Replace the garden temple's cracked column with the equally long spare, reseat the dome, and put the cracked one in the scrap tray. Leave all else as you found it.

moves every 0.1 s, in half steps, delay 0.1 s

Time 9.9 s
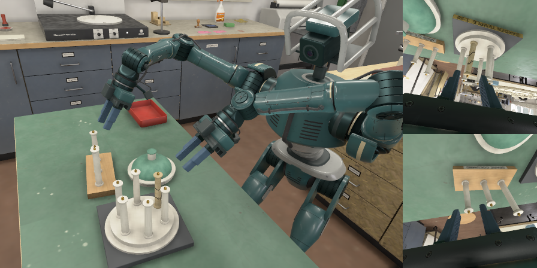C531 R434612441459586471557500418038e486570525 L495610395431564468542500409038e598549382

hold
hold
hold
R493518503 L487514493
R484538501 L474530486
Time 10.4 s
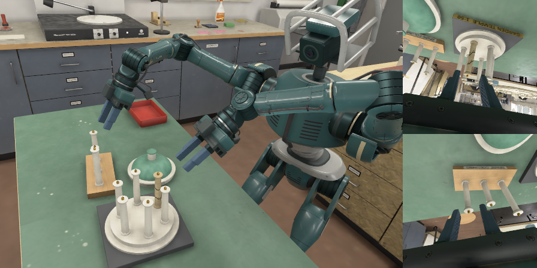C531 R434612441459586471557500418038e486570525 L496610395430564468542500409038e598549382

R475556495 L459546479
R472558486 L454546478
R475556484e491512474 L454544478
R477550485 L459540481e465532509
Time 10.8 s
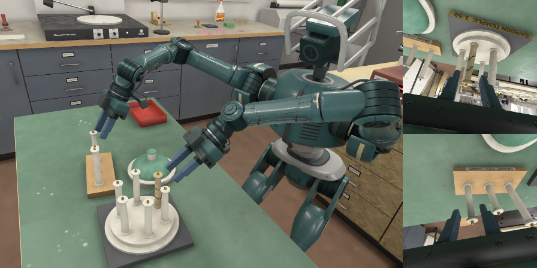C531 R430621440459587471557500418038e484574523 L488618391431564468542500409038e592556382

R482536488 L468530485
R488524491500500500462 L480518490500500500462
R495512495 L489510494
R498506498
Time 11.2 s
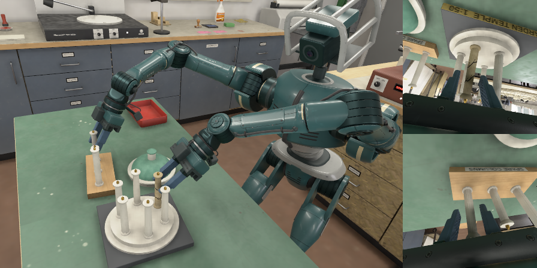C531 R426630438459587471557500418036e483576519 L481624388431564468542500409037e586561383

hold
hold
hold
hold
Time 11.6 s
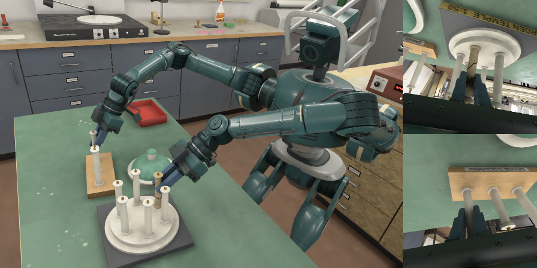C531 R425630437459587471557500418015e483576519 L481625388431564468542500409014e586562383

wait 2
R500480500 L500482500502498500500
R507460497500498500500 L502464500506494501500
R531444490500490500500 L507452497514488501500
R561444482500484500500 L511454494522480501500
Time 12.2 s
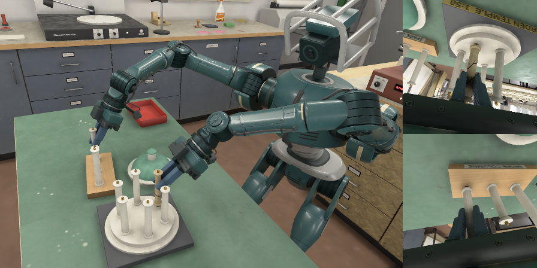C531 R426627437459587471558500418015e483575519 L481621388431565468544502410014e586560384

R587452477500482500500 L517456489527474499500
R601464474500482500500 L521458486529472500500
R607476469500482498500e509476504 L526462481528472502500
R606482463500482498500e509474494 L531466478528474502500
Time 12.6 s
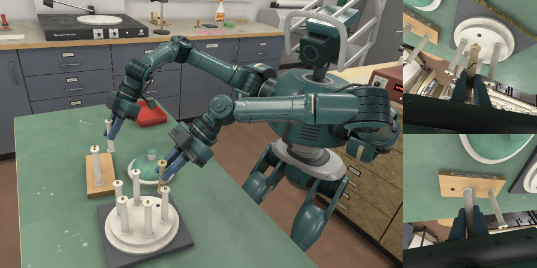C531 R442617433462586466567500426015e485571522 L484612386436570468558517421014e590558382

R604484450500482498500e507474477 L536468475528472502500
R598488441500480498500e505476464 L538470475531472500500
R585492426500480500500 L538474473531472500500
R573498413500480500500 L541476470531472500500
